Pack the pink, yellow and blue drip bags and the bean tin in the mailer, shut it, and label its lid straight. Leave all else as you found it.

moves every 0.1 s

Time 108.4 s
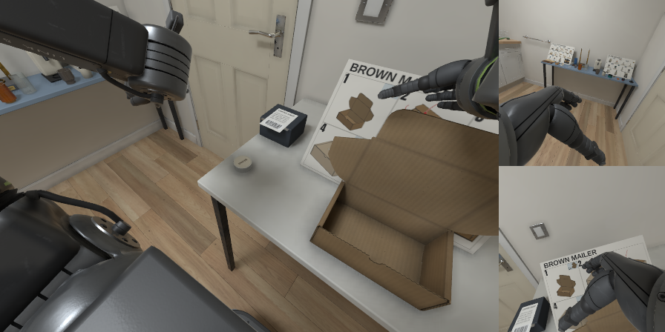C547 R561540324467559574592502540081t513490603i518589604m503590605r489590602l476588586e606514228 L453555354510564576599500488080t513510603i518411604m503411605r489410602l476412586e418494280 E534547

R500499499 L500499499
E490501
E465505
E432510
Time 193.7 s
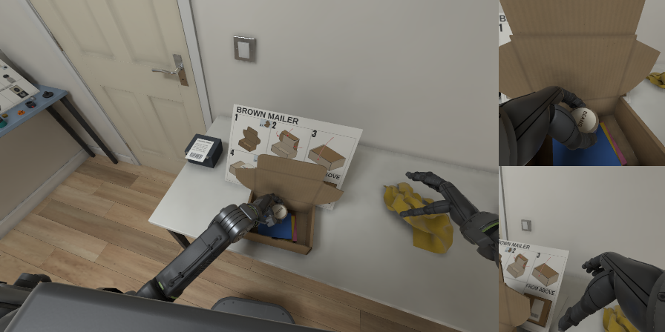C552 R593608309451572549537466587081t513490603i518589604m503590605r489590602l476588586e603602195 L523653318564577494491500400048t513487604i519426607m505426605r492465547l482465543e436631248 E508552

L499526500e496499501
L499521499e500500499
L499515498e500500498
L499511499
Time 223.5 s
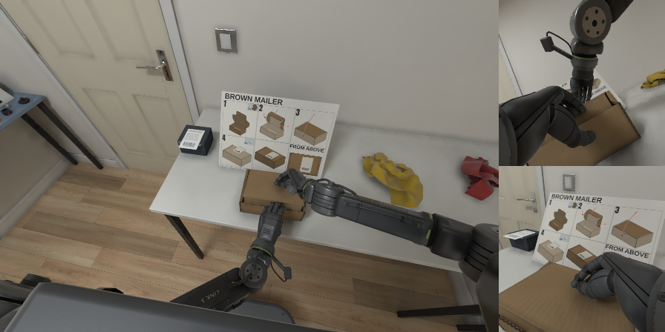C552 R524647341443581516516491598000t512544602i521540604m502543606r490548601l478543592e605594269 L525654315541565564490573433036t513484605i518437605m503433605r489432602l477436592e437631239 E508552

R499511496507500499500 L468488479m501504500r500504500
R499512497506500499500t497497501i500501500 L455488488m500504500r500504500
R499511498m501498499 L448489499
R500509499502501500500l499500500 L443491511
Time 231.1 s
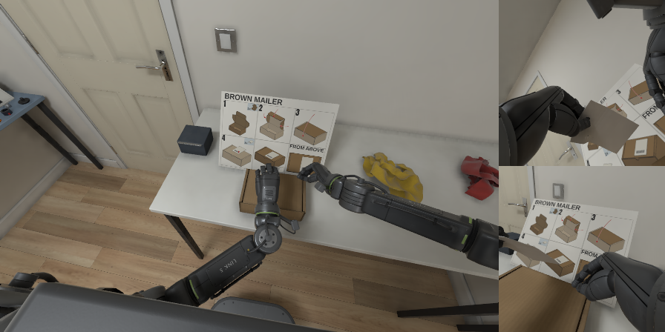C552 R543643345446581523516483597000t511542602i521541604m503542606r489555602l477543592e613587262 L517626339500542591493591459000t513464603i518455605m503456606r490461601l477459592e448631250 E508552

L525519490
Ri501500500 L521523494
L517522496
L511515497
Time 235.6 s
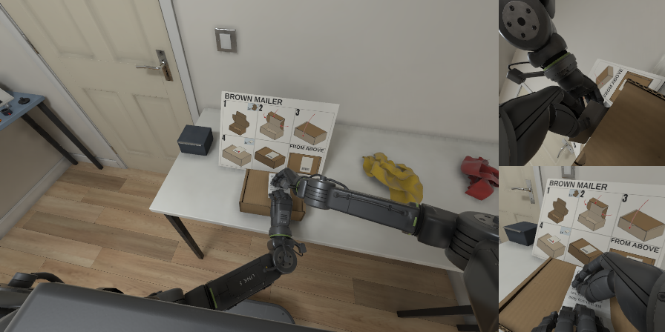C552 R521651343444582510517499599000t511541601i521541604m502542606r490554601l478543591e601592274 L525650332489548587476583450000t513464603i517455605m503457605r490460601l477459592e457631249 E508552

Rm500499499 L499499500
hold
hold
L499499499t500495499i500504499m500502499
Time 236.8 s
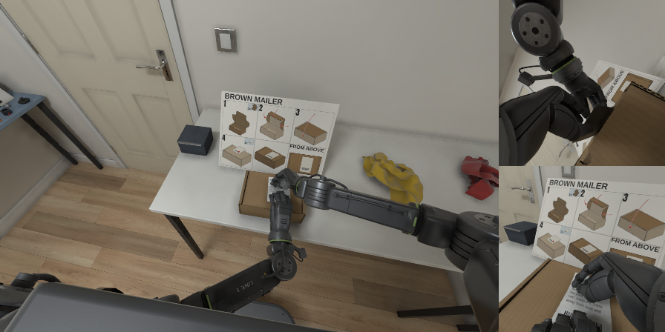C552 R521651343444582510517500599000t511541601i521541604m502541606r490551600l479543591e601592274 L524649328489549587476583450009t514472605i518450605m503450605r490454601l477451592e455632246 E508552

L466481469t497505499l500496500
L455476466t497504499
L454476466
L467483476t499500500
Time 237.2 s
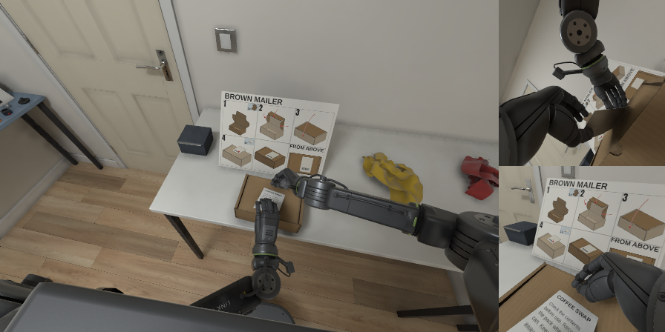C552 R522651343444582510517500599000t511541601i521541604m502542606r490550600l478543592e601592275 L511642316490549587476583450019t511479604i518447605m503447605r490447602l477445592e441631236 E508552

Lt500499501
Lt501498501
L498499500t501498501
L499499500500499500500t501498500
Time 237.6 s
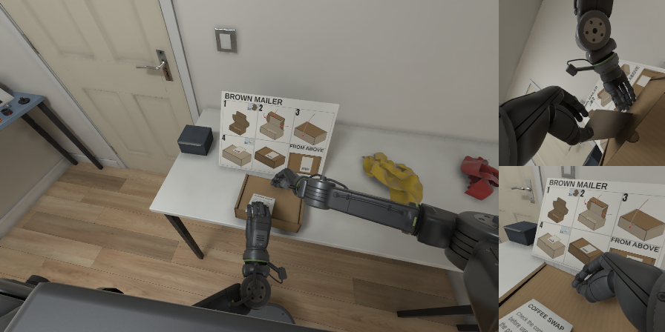C552 R521651343444582510517500599000t511541601i521541604m502541606r490550599l478543592e601592275 L507640314489549587476583450017t512477605i518447605m503447605r490447602l477445592e436630234 E508552

Lt501498500
Lt501498500
hold
hold
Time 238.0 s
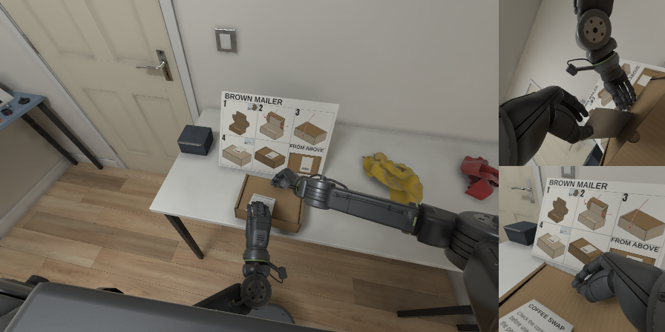C552 R521651343444582510517500599000t511541601i521541604m502541606r490550599l478543592e601592275 L507640314489549587476583450015t513475605i518447605m503447605r490447602l477445592e437631233 E508552

hold
R499495499 Lt500496500i500504500m500504500r500503500l500504500
R499488499 L499499499t500494500i500505500m500506500r500505500l500505500
R502482499r500504502 L499498499i500506500r500505500l500505500
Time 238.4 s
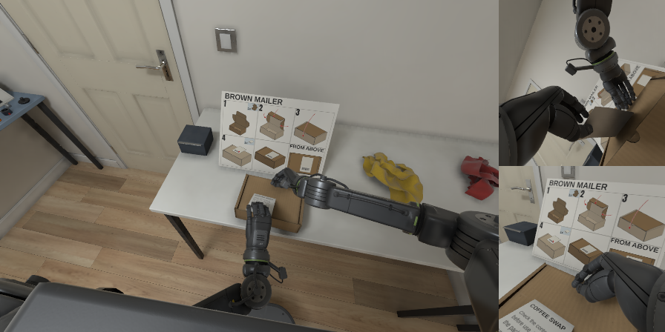C552 R521650343444582510517500599000t511541601i521541604m502542606r489553601l477543592e601592274 L507640313489549586476583450009t513472605i518450606m503450606r490449602l477448592e437630233 E508552

R506481497499501500500 L499497499t500495500i500506500m500506500r500505500l500506500
R517486493498502500500 L499496498t500495500i500506500m500506500r500505500l500505500
R526491489497503501500 L501494499t500495500r500505500l500505500
R533494487497504501500e523486482 L506488504503501499500t500497499i500502499m501501499r500507500l500506500
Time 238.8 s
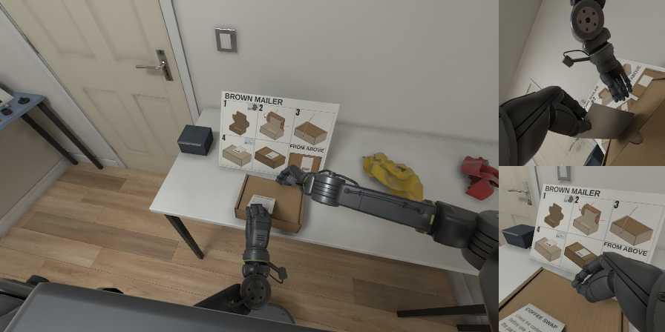C552 R526644341444582510519502598000t511541601i521541604m502542606r490555602l477543592e606588272 L507638313489549587476583450000t513467605i518456606m503457606r490455602l477455592e437630233 E508552

R536496486497505501500e523485480 L512482509505501499500t501492496i499505497m501501498r500506500l500505500
R536496486497505501500 L517483514506501499500t501486494i499507497m501503498
R534496487497504501500 L520489517506501499500t502484493i500505497m500504498
R523497490 L521495520505501499500t502483494i500505498m500505498l500501500
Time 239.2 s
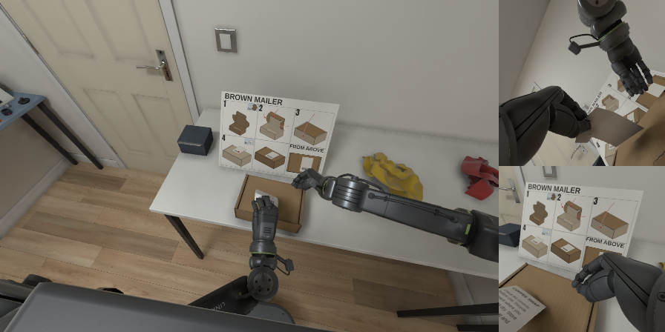C552 R537643337443582510524505597000t511541601i521541604m502542606r490555602l477543592e614583264 L511634317490544589477586455000t512467604i517459605m504456605r490461602l477459592e441631237 E508552

R511498495498501500500i500499500m501499499 L522500521504501499500
R502499498 L522503521504501499500i499505498
L520504520503502499500
L514502514502501500500
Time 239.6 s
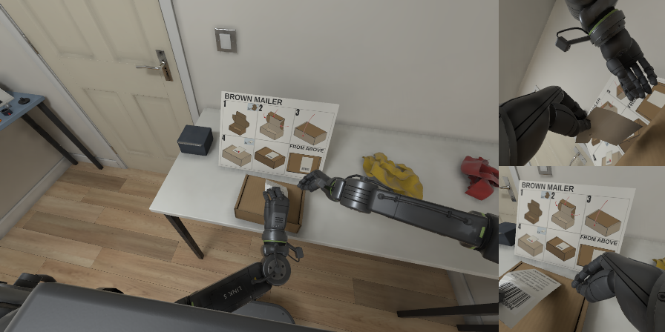C552 R542643336443582509526507596000t511541601i521540604m503542605r490555602l477543592e615582263 L520634325491539592477589460000t512466604i517459605m503456605r490461602l477460592e449632244 E508552

L507501506501501500500
hold
L499500499
Rm500499500
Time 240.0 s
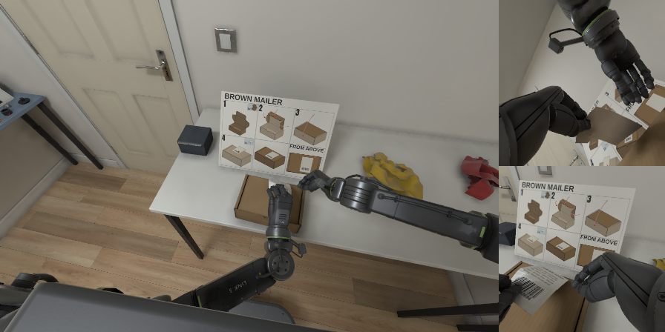C552 R542643336443582509526507596000t511541601i521540604m503542605r490555602l477543592e615582263 L522634327492538592477589461000t512466604i517458605m503456605r490461602l477460592e451632246 E508552

hold
hold
L499499499
R498500499
hold
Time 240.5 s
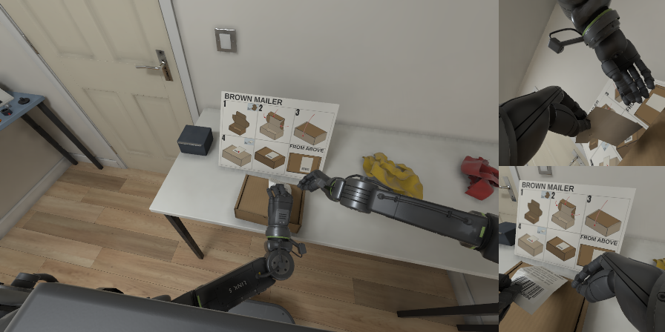C552 R542643336443582509526507596000t511541601i521540604m503542606r490555602l477543592e615582263 L522634327492538592477589461000t512466604i517458605m503456605r490461602l477460592e451632246 E508552

hold
hold
L498502498498497493500
L497505496497495486500
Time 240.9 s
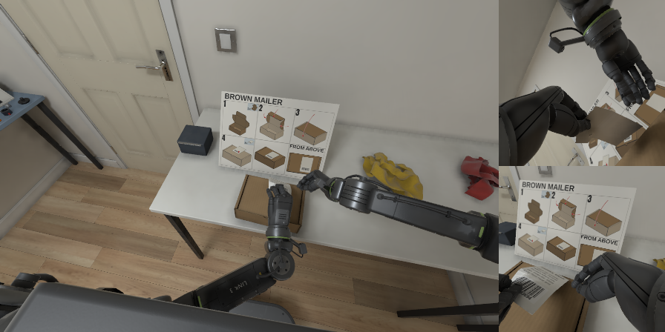C552 R542643336443582509526507596000t511541601i521540604m503542606r490555602l477543592e615582263 L522635327492540592481590460000t512466604i517458605m503456605r490461602l477460592e451632246 E508552

L496508495496495485500
L496509494497496488500
Ri499500500 L497511494498497493500
L497513493
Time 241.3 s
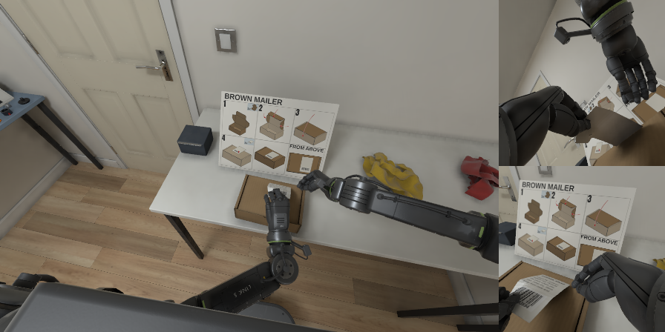C552 R542643336443582509526507596000t511541601i520540604m503542606r490555602l477543592e615582263 L521638325494544590495590456000t512466604i517458605m503456605r490461602l477460592e453632244 E508552

L497514492
L497514492499500500500
L497513492498500501500
Rt496497500 L497514492496500501500
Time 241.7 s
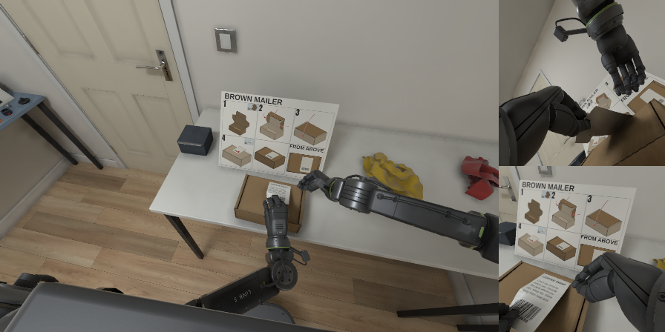C552 R542643336443582509526507596000t511541601i520540604m503542606r490555602l477543592e615582263 L520643323493545589495589455000t512466604i517458605m503456605r490461602l477460592e453632243 E508552

L497514493495500501500
L498513494494500501500
L498512496494500502500
L499510498494500502500
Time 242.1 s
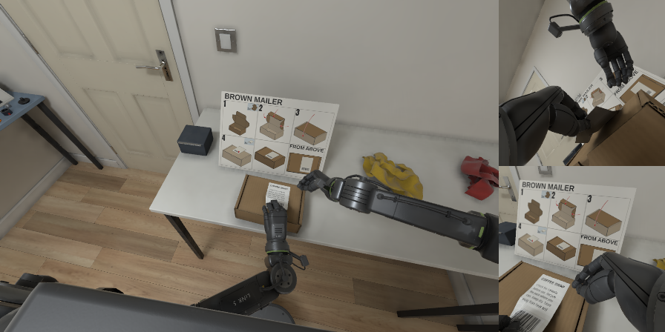C552 R542643336443582509526507596000t511540601i520540604m503541606r490555602l477543592e615582263 L520648321492551586493586449000t513466604i517458605m503456605r490461602l477460592e453632241 E508552

Ri501500500 L499507499495500501500
L499503499t503485494r500503499
hold
hold
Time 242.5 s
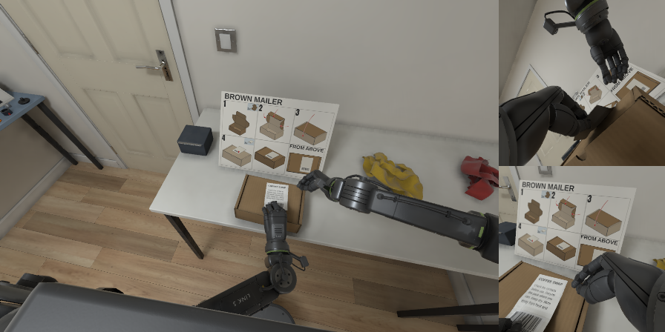C552 R542643336443582509526507596000t511540601i521540604m503541606r490555602l477543592e615582263 L520650321492554584493584446000t513466604i517457606m503457605r489462602l477460592e453632240 E508552

hold
R486500500496500501500 L498499499500503500500
R472500500491500502500 L498499499500506500500
R462500500488500503500i499500500 L498500500500508500500
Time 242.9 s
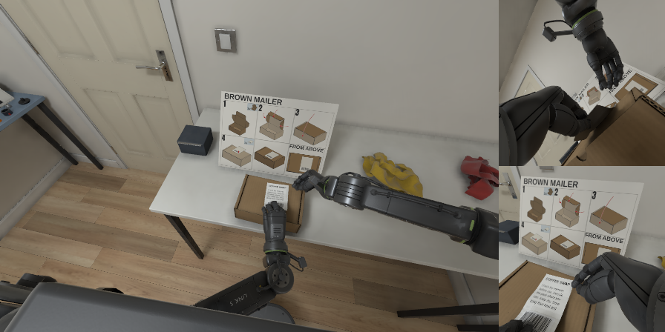C552 R536643336442581504526514596000t511540601i521540604m503541606r490555602l477543592e613582266 L520650321495554584490584446000t513466604i517457606m503458605r489462602l477460592e451632241 E508552

R459501500487501503500e478501530 L497500500500508500500i500507497m500502499r501502499
R459501500487501504500 L498501500
R461502499487500504500 L499501500
R469506496490500503500 L500502500
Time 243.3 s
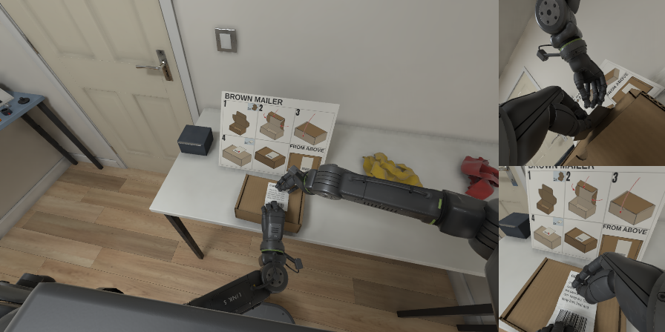C552 R523644335438578492525530592000t511540601i520540604m503541606r490555602l477543592e605583276 L520650321500554584487584447000t513466605i518458605m503458605r490462602l477460592e448632241 E508552

R479510494493500501500 L500502500
R488509495
hold
hold
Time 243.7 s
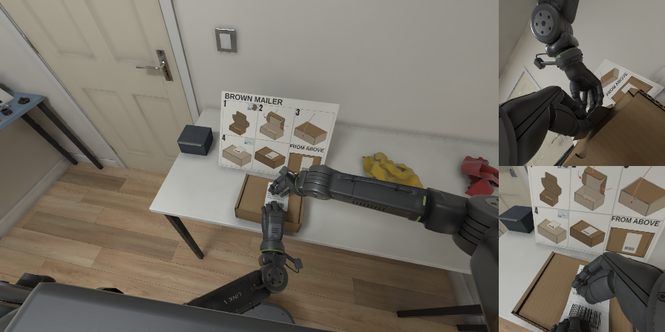C552 R518647334438577488525534591000t511540601i520540604m503541606r490555602l477543592e601585278 L520650321500554584487584447000t513466605i518458605m503458605r490462602l477460592e448632241 E508552

hold
R500501499 L499500500500503500500
R501502499 L499500500500505500500
R501503499 L499500500500505500500
R500504498 L499500500500504499500
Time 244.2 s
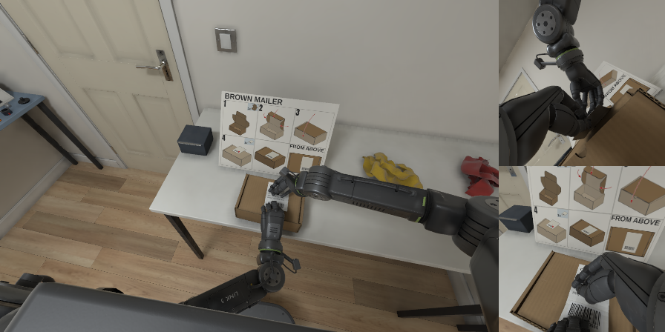C552 R519647334438577488525534591000t511540601i520540604m503541606r490555602l477543592e601585278 L520650321503554584485584447000t514466605i518458605m503458605r490462602l477460592e446632242 E508552

R499505498
R499506499 Lt501484493i499506497m500501500r501502498
R499506499
R500507499
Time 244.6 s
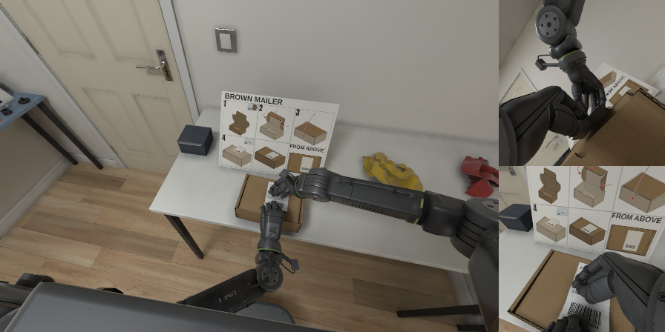C552 R519649334438577489525534591000t511540601i520540604m503541606r490554601l477543592e601587278 L520651321505554584484584448000t513466604i517458605m503457605r490462602l477460592e445632242 E508552

R500507499i501500500
R500507498
R499506498
hold
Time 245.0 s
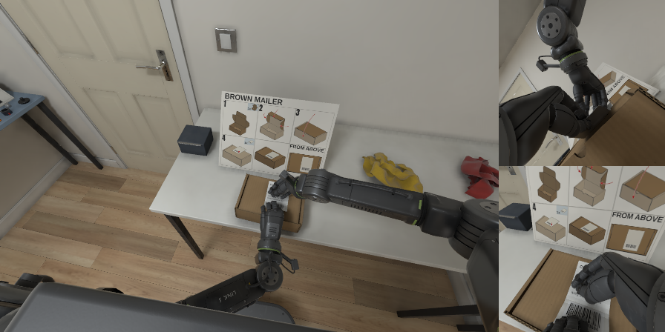C552 R519650334438577489525533591000t511540601i521540604m503541606r491550600l477543592e601587278 L520651321505554584484584448000t513467605i517459605m503458605r490460602l477460592e445632243 E508552

R499505497499500501500 Li500504498
Ri499500500
hold
R499505499
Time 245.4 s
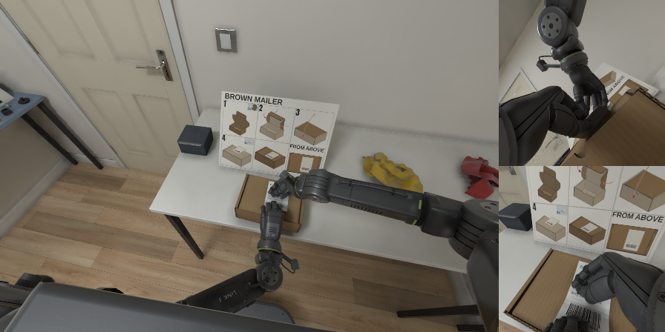C552 R519651334438577489525533591000t511540601i520541604m503541605r491550600l477543592e601587278 L520651321505554584484584448000t513467605i517459605m503458605r490460602l477460592e445632243 E508552

R501504506
R504504514e495495508
R506503521r499506503
R507501524r499507504
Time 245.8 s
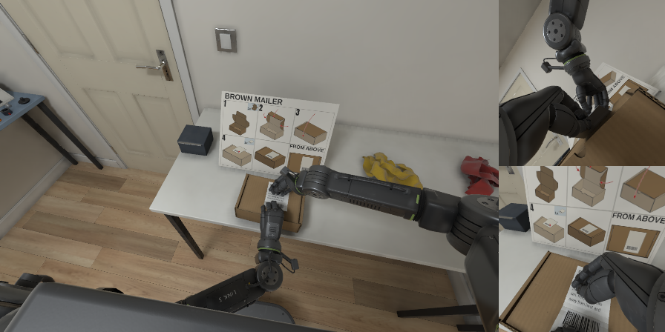C552 R520651338437577488525534591000t511540601i520541604m503541605r491546598l478543591e600586280 L520651322505554584484584448000t513467605i517459605m503458605r490460602l477460592e445632243 E508552

R506501521r499507504
R504501515r499507504
R501501503r499507504
R497502490r499506503 Lt500483493
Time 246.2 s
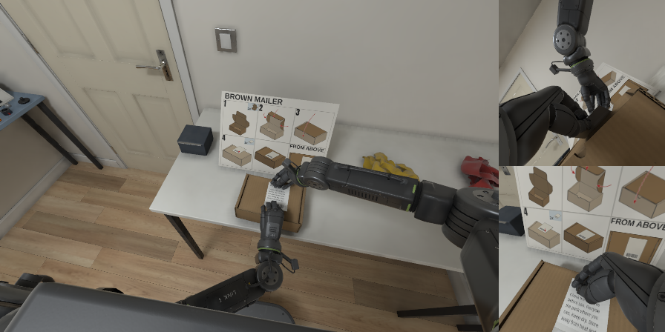C552 R522651344437577488525534591000t511540601i520541604m503541606r490544599l478543592e598584282 L520651322505554584484584448000t513467605i517459605m503458605r490460602l477460592e445632243 E508552

R495502480r499506503
R493503474
R492504474
R492504476
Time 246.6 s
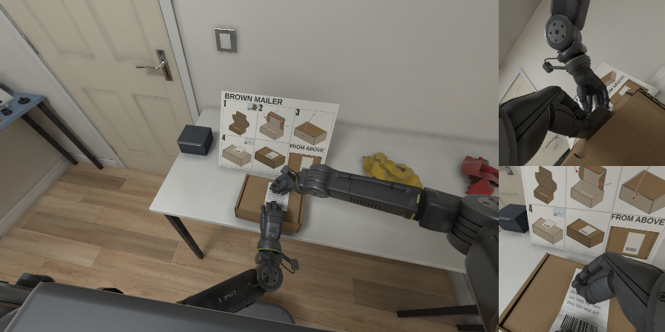C552 R520651338437577489525534591000t511540601i520541604m503541606r490546600l477543592e600586279 L520651321505554584484584448000t513467605i517459605m503458605r490460602l477460592e445632242 E508552

R495503483
hold
R498503495
Li500503499m500501500r501506496
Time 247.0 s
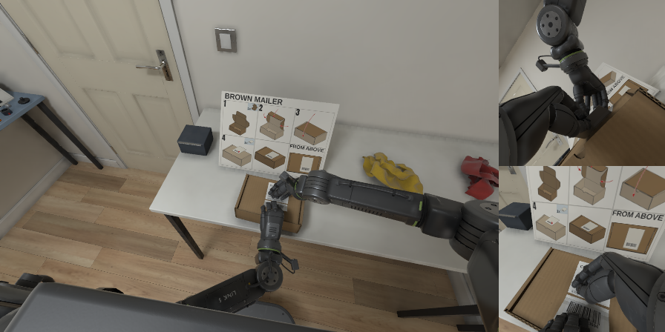C552 R519651333437577489525534591000t511540601i520541604m503541606r490546600l477543592e601587277 L520651321505554584484584448000t513467605i517459605m503458605r489459603l477460592e445632243 E508552

hold
Lt500487495m500501500r501505498
L499499498t500496499i500501500m500500499r501502500
L499498498t500501500i500499500r501500500l500499500
L499498497t500501500m500498500r500499500l500498500
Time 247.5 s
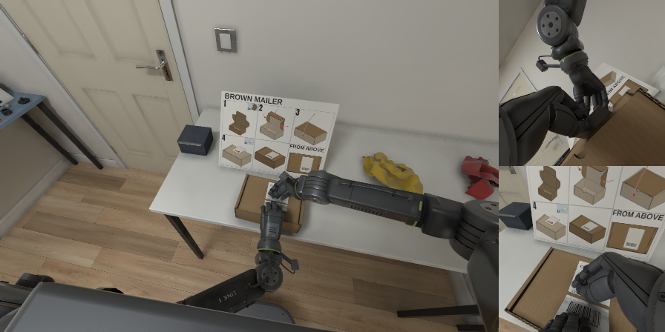C552 R519651333437577488525534591000t511540601i520541604m503541606r490545600l477543592e601587277 L520650321505554584484584448000t513468605i518458605m503457605r489459603l477460592e445632242 E508552

L498498495t500501500i500498501r500498500l500497500
L498497492t500501499i500496501m500497500r500497500l500497500
L497496489t500504499i500490501m500494500r500493500l500493500
Rr499506503 L496495486t499507499i500490500m500492500r500492499l500488500
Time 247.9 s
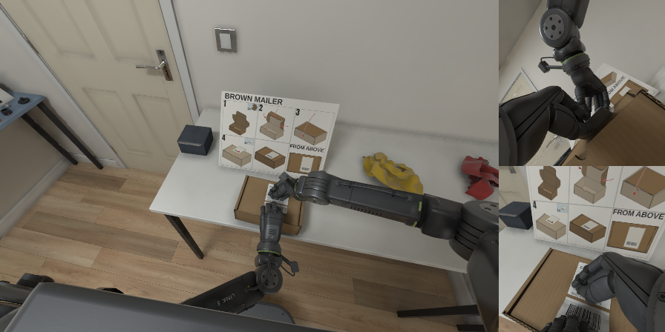C552 R519651333437577488525534591000t511540601i520541604m503541606r490543599l478543591e601588277 L520650319505554584484584447005t514473605i517456606m503454605r489455602l477455592e444632241 E508552

Rr499506503 L495495484t499506499i500489501r500493500
L496496487t499504499i500494500r500494500
hold
Rr499506503 Lt498499499i500500499m500499500l500499500
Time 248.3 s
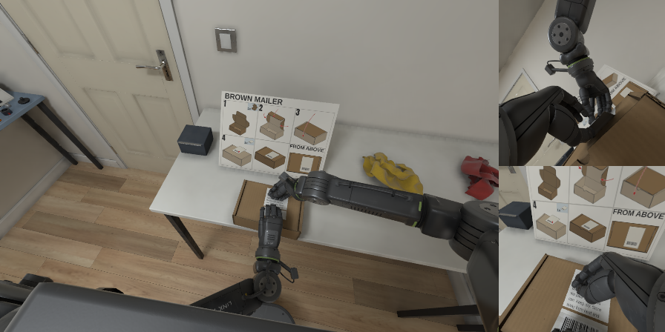C552 R519651333437577488525534591000t511540601i520541604m503541606r490542599l478542591e601588277 L519649316506554584484584448020t514480604i517446606m503448605r489447602l477445592e443632239 E508552

hold
Lt498497499
L499499499
R500500500 L499499501t498497500
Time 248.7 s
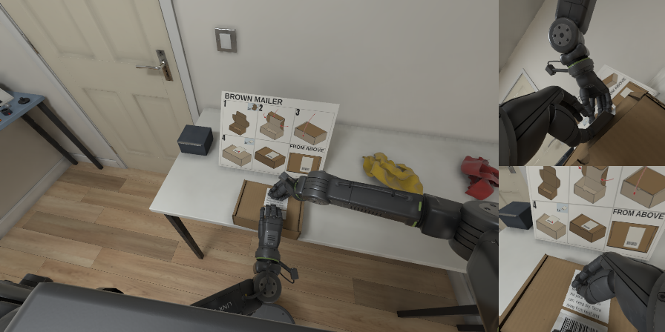C552 R518651333437577488525534591000t511540601i520541604m503541606r490542599l478542591e601588277 L519649315506554584484584448019t513479604i517447605m503447605r489446602l477445592e443632239 E508552

R500498502500499500500 L500499504
R501498505e499494505 L502500509t499498500
R502498508 L503500514t499499500
R502499509 L504500518
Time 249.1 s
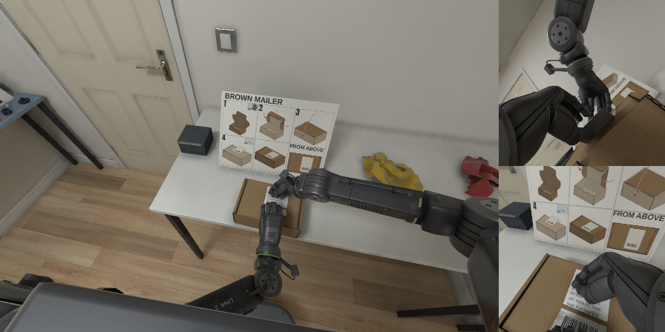C552 R519650334437577487524534591000t511540601i520541604m503541606r490545600l477543592e601586279 L519649318505554584485584448016t511475604i517447605m503447605r489446602l477445592e444632240 E508552

R503499510 L504499519t501500501
R502499510 L504499518t501499501
R502499509 L504500515
R501500507 L503499512
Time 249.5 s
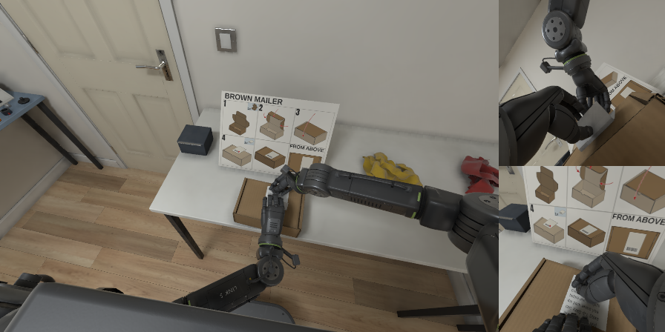C552 R520650338437577487524534591000t511540601i520541604m503541606r490546601l477543592e600585280 L521649324505554584485584448016t512476605i517447605m503446605r489446602l477445592e446632244 E508552

R500502504 L502500509
R500504501r500502501 L501500506496501502500
R499506500 L500501504491501503500t501498500
R499508499 L500501503488500503500i500501500m501502500
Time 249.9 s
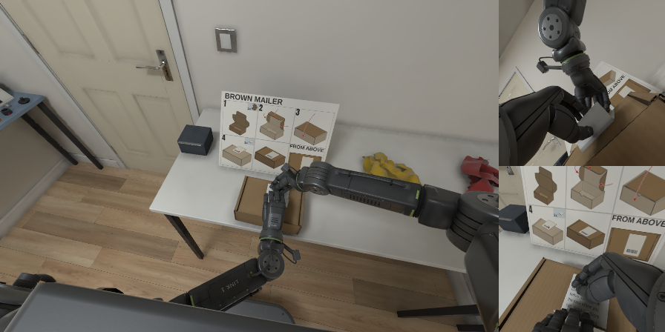C552 R520650340437577488524534591000t511540601i520541604m503541606r490545600l477543592e599585281 L522649327505558582483581444017t512475605i517446606m503446605r489446602l477445592e448632245 E508552

R499509499 L500502502487500503500
L500502502491500502500t501498499i500502499
Rr499506503 Lt502499499m500503499
hold
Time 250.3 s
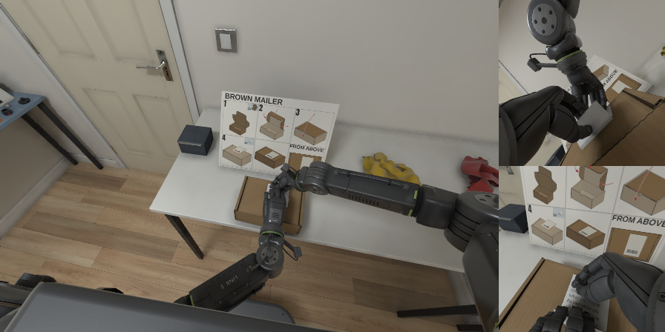C552 R521651341438577488524534591000t511540601i520541604m503541606r491542598l478542591e599585281 L522649328503567574480573435015t512473604i518446605m504446606r489445602l477445592e449632243 E508552

Lt502500500i500502500r500502500
Lm500502499
L500500500i500502500
L499500498t502501501
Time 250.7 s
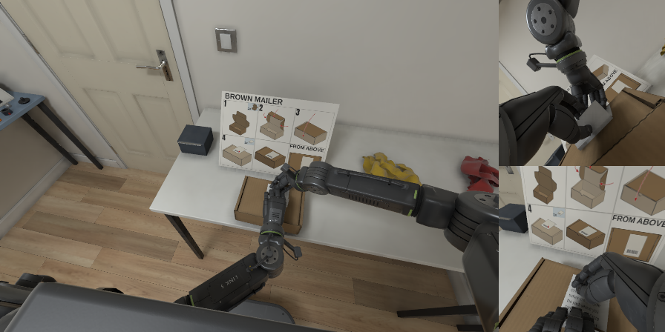C552 R521651341438577488524534591000t511540601i520541604m503541606r491542598l478542591e599585281 L522649328503567574481573435013t512473604i518447605m504448605r489447602l477445592e449632243 E508552

L498500495
L497499492m499500500
L497499488i500499500m500499500
L497499485t502503500m500498500
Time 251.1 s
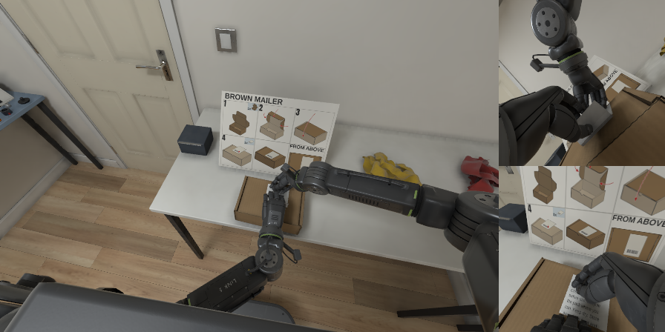C552 R521651340438577488524534591000t511540601i520541604m503541606r491542598l478541591e599585281 L521649325503567574481573435013t513474605i518448605m503448605r489447602l477445592e448632241 E508552

L496499485t501502500
L497499488
hold
Rt496498500r499508505 Lt498496499
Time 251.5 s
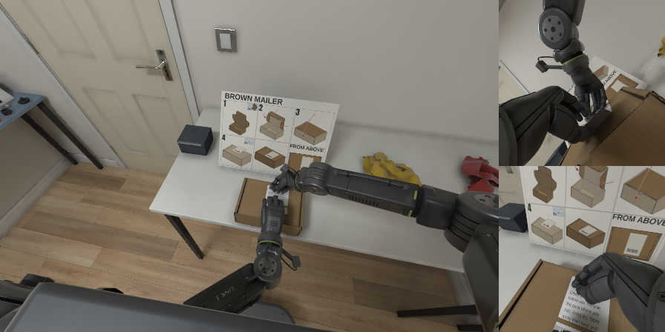C552 R520651340438577488524534591000t511540601i520541604m503541605r491540597l479541591e599586281 L520649322503567574480573435018t515478605i518447605m504447605r489447602l477445592e447632239 E508552

hold
Lt497496499
Rt496498500r499508504 L499498498t497496499
L498496495
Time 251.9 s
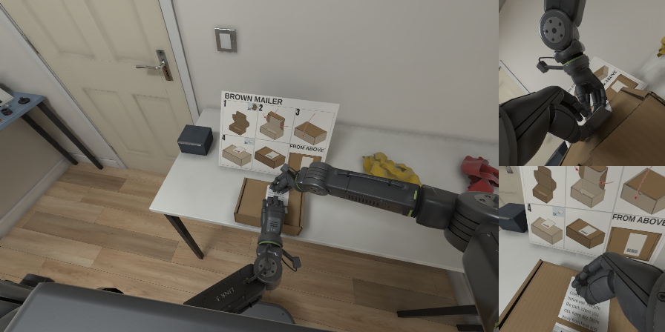C552 R520651340438577488524534591000t511539601i520541604m503541605r491539598l479541591e599586281 L520649321503567574480573435016t514475605i518447605m504447605r489447602l477445592e446632238 E508552

L497494492t497497499
Rm500501500 L496491488
Rt496498500 L496489484
Rr499508505 L496487481
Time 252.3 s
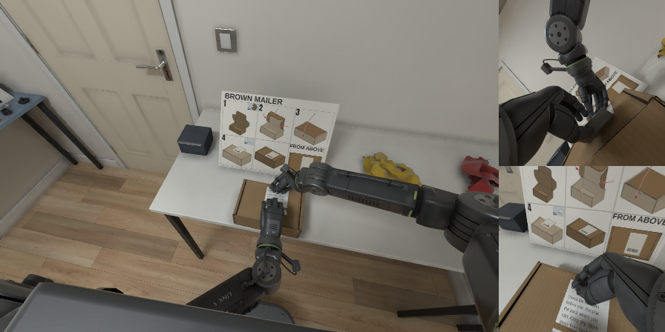C552 R520652340438577488524534591000t511539601i520540604m503540605r491538597l480540590e599586280 L519648319503567574481573435017t513476605i518447605m504447605r489447602l477445592e445632236 E508552

L496488480t497495498
L497491484t497494498
Rr499509505 Lt499496499
Rr499508504 Lt501501500
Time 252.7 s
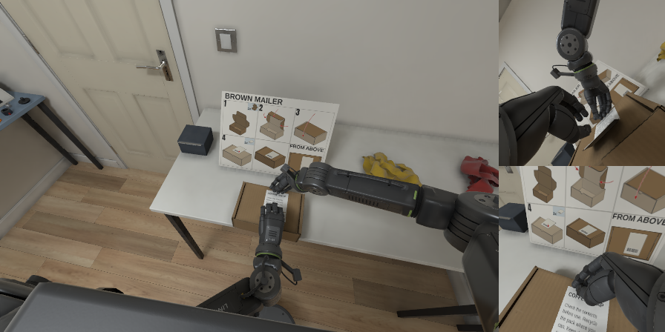C552 R520652340438577488524534591000t511539600i520540604m503540605r491537598l480541590e599586281 L518644313503567574481573435012t510472603i518447605m504447605r489447602l477445592e444631233 E508552

Lt502503501
L499500501
Rt496498500
hold
hold
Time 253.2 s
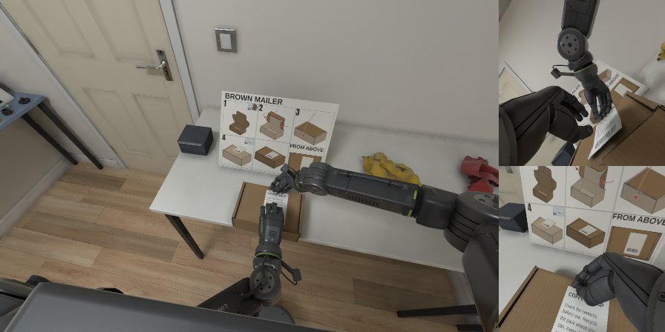C552 R520652340438577488524534591000t511539600i520540604m503540604r491537598l480540590e599586281 L518644313503567574481573435015t512474604i518447605m504447605r489447602l477445592e443631233 E508552

Rm499502501
hold
Ri500499499
hold
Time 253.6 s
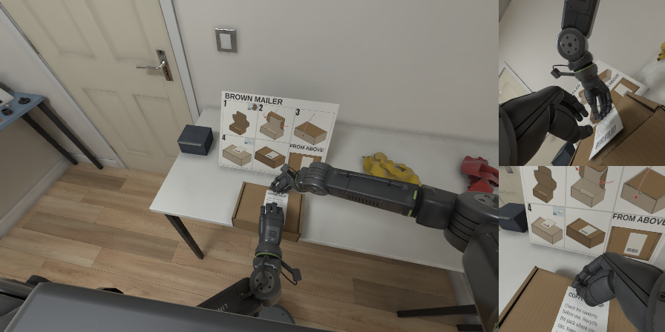C552 R520652340438577488524534591000t511539600i520540604m502540604r491537598l480540590e599586281 L518644313503567574481573435015t512475604i518447605m504447605r489447602l477445592e444631233 E508552

hold
R499503499500499500500 L496502486501502498500t500495500i500505500m500504500r500506500l500506500
R498501499500498500500 L493503472502504495500
R498500498 L491506463503505493500t500495500i500505500m500504500r500506500l500506500
